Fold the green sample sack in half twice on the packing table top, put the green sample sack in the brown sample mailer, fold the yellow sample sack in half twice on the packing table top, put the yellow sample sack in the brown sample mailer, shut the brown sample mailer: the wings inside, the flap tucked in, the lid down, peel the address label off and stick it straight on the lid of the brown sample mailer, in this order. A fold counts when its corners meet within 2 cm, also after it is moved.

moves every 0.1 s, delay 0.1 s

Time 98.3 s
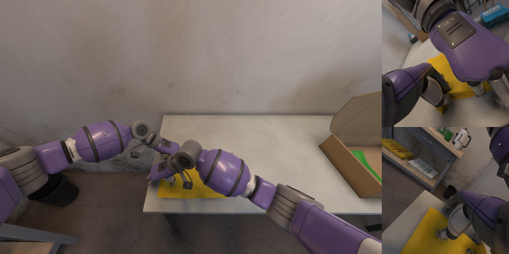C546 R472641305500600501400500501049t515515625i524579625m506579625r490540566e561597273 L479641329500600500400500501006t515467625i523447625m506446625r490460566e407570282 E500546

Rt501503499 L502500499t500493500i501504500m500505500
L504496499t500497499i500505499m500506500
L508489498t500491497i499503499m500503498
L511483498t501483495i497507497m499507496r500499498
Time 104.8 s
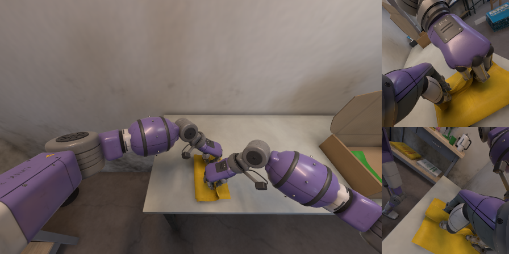C546 R522637302500600500400500499000t516535624i525551625m507550626r490543556e600585257 L521637327500600500400500499000t516464625i525449626m508449626r490457555e434571294 E500546

R506500499 L506500500
hold
hold
hold
R501501500t501513495i497494498m499494496r500500501 L501501500500499500500t501481493i497507497m498507496r500500501
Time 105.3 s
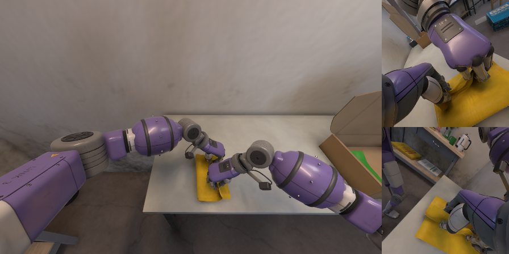C546 R524637302500600500400500499000t516535624i525551625m507550626r490543556e602584256 L524637327500600500400500499000t516464625i525449626m508449626r490457555e437572295 E500546

R503501500t500500499i499507501m500508500r500499504 L503501500t500497498i499494501m499493499r500502505
R504500500t499485500i500522501m500525501r500499505 L504500500t499515499i500479500m499478500r500502508
R504499500t499479501i500524501m500528501r500497507 L503500501t499523500i501476500m500475500r500500507
R503500500i499517499m499521499r500498507 L503500500t499522500i500480499m499481500r500501506
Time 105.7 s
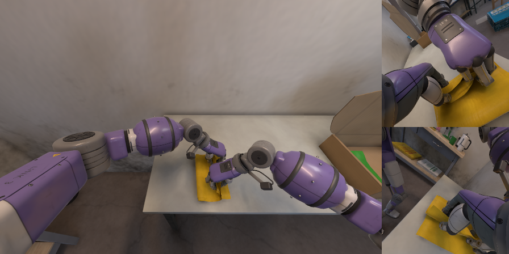C546 R525637302500600500400500499020t515529624i525563627m507565626r490542560e602583256 L525637327500600500400500498017t515469624i524437626m507436626r490459562e437572295 E500546

R503500500i499510499m499509499r500499505 L503500500t500511500i499489499m499490499
R503500500 L504500500
R503500500 L504500500
R505501500 L505501499
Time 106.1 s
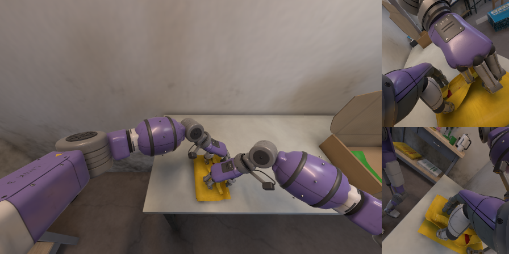C546 R526637302500600500400500499048t515515624i524578626m506579625r490540566e603583255 L526637327500600500400500498049t515485625i524422625m507421625r490460566e439572295 E500546

R508501500 L507501500
R514502500 L514502500
R521503500 L521503500
R527503499 L527503500
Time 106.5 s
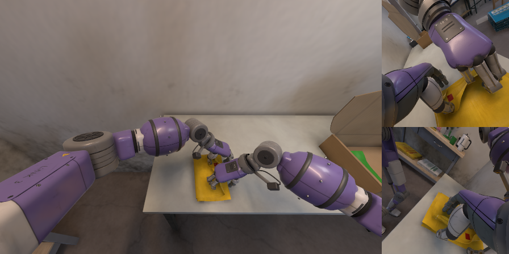C546 R531638302500600500400500499049t515515624i524578626m506579625r490540566e605581254 L531638327500600500400500498049t515485625i524421625m506421625r490460566e442572295 E500546

R531502498 L529502501
R532501495 L530501501
R530499492 L528499502
R522492489 L520492509
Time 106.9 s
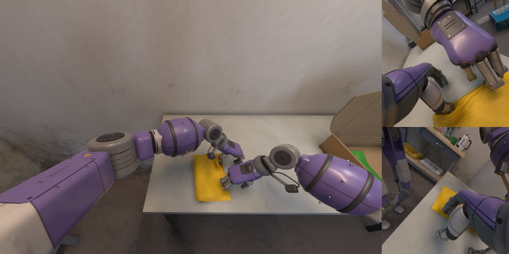C546 R544638301500600500400500499049t515515624i524578626m506579625r490540566e611576249 L543639327500600500400500498049t515485625i524421625m506421625r490460566e454573295 E500546

R513486486 L511485516
R498483486 L495483518
R486485488 L484484517e489489507
R480494493 L479494511e484494505
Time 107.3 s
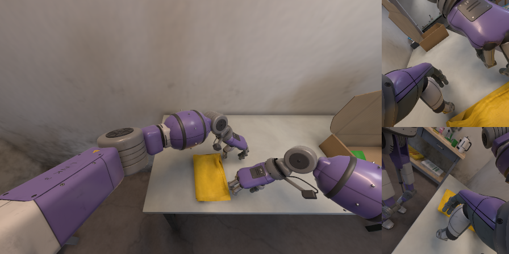C546 R547633295500600500400500499049t515515624i524578626m506579625r490540566e616568244 L545633333500600500400500498049t515485625i524421625m506421625r490460566e461570296 E500546

R481505497 L481505504
R489515499 L490516500
R497520500 L496520500
R501519500 L501519499
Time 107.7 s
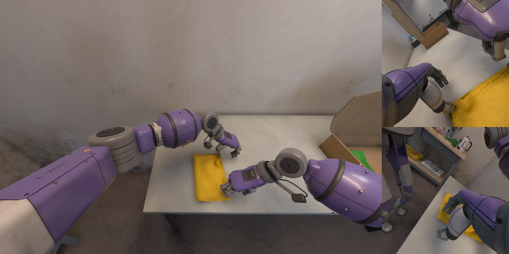C546 R541636294500600500400500499049t515515624i524578626m506579625r490540566e614572245 L539636335500600500400500498049t515485625i524421625m506421625r490460566e456570297 E500546

R502513500 L502513500
R503500500 L503500500
R504488500 L504488500
R502476503 L502476498
